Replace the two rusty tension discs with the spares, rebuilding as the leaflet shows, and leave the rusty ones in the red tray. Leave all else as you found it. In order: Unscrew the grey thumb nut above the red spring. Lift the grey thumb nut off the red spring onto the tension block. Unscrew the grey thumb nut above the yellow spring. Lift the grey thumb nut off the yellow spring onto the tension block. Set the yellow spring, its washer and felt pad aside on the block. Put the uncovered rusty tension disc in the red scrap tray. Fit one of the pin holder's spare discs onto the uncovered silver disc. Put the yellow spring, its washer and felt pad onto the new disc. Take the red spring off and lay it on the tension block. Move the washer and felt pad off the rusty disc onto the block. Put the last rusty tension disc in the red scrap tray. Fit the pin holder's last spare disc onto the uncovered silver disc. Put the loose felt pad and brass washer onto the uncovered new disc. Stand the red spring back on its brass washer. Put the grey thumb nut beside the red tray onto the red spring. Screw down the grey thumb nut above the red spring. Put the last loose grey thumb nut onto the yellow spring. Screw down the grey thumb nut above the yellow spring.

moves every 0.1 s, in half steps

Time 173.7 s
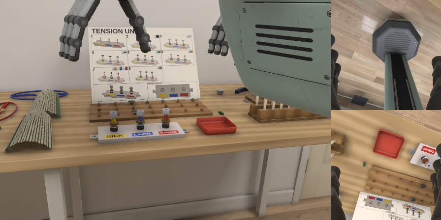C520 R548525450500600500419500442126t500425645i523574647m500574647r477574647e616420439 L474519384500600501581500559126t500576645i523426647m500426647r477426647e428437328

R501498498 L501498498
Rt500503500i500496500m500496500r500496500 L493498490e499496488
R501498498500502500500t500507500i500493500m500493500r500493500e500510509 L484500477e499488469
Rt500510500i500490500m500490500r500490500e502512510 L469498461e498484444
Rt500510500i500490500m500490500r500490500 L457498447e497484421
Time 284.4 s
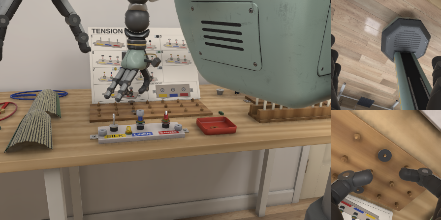C520 R476570479498600497440496420032t500474629i523602629m500524631r477603629e547472468 L447519378500600501581499559126t500576645i523426647m500426647r477426647e418432311

R494534504
R504522500
hold
hold
hold
hold
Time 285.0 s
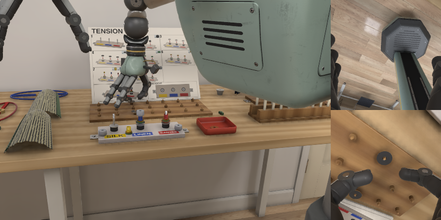C520 R476574479498600497440496420032t500474629i523602629m500524631r477603629e546475467 L447519378500600501581499559126t500576645i523426647m500426647r477426647e418432311

hold
R504498500
hold
hold
hold
R503514499
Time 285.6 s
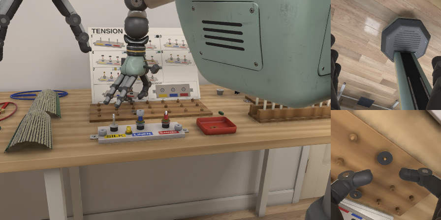C520 R476574479497600497440496420032t500474629i523602629m500524631r477603629e546475467 L447519378500600501581499559126t500576645i523426647m500426647r477426647e418432311

R503530499
R503536499
R501532498
R502528496
R503520499t500502500m500498500
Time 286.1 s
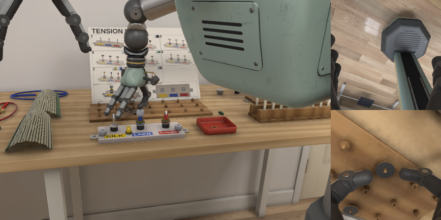C520 R476583479498600497440496420032t500474629i523602629m500524631r477603629e544481466 L447519378500600501581499559126t500576645i523426647m500426647r477426647e418432311

R503510499t500505500m500495500
R503502499502498501500m500495500
Rt500504500m500495500
R503498499500502500500t500503500m500495500
R503498499t500503500m500495500
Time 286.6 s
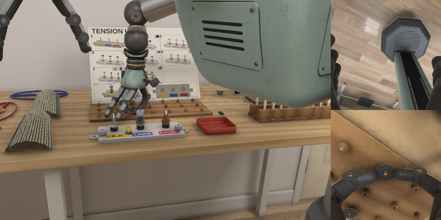C520 R476584479498600497440497420021t500479630i523602629m500518631r477603629e544482466 L447519378500600501581499559126t500576645i523426647m500426647r477426647e418432311

Rt500499499m500499499
Rt500500498i500498502m500496498r500497502
Rt500501498i500494505m500495497r500494505
Rt500503498m500495498r500494505
Ri500494505r500494505
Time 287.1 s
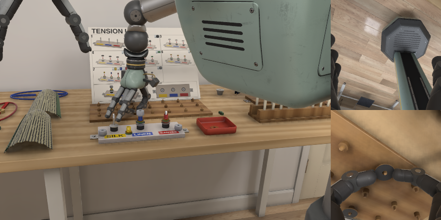C520 R476584479498600497440496420019t500479628i523597633m500516630r477597633e544482466 L447519378500600501581499559126t500576645i523426647m500426647r477426647e418432311

Rt500503499i500494505r500494505
Ri500493505r500493505
R503496499i500493505r500493504
R503484499m500495499r500495504
R503468499t500503500i500496503r500494503e500478500
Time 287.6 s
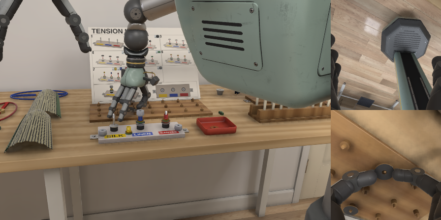C520 R476582479498600497440496420018t500479628i523589640m500516630r477589640e544481466 L447519378500600501581499559126t500576645i523426647m500426647r477426647e418432311

R504444500e505462504
R504428497500498500500t500503499i500499500m500496498r500502498
R498428486500490500500i500502498
R493442468500480500500
R484466444501462498500i500498501
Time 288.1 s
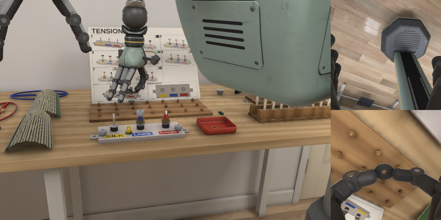C520 R475566475498600498450497414018t500480629i523589639m500515631r477586642e546470467 L447519378500600501581499559126t500576645i523426647m500426647r477426647e418432311

R477486421503446499500i500495503
R474498409503438499500
R473498406503436499500
R475498411503438499500e454480465
R477498421502444501500e460484468
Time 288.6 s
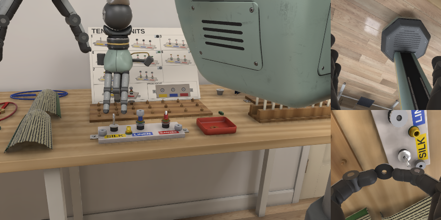C520 R467565451500600500506500400018t500480629i523584642m500515631r477586642e536465460 L447519378500600501581499559126t500576645i523426647m500426647r477426647e418432311

R484498440500460500500
R492498461500474500500
R498498481
R503500495499496502500
hold
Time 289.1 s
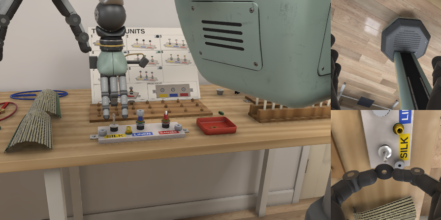C520 R465565443500600500523500403018t500480629i523584642m500515631r477586642e532464457 L447519378500600501581499559126t500576645i523426647m500426647r477426647e418432311

hold
R501512498
R499526497
R501530498
R502524501
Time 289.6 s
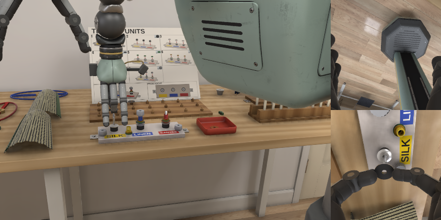C520 R465571443500600500523500403018t500480629i523584642m500515631r477586642e531467457 L447519378500600501581499559126t500576645i523426647m500426647r477426647e418432311

R503516499
R504512497
R503506499
hold
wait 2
R503506499
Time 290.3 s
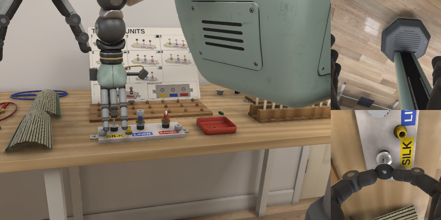C520 R465573443500600500523500403018t500480629i523584642m500515631r477586642e531469456 L447519378500600501581499559126t500576645i523426647m500426647r477426647e418432311

R503514499
R503522499
R502526501t500502499i500499500r500504497
R502522501t500501500m500499500r500502499
R503516499t500499500i500501500m500501500r500501500
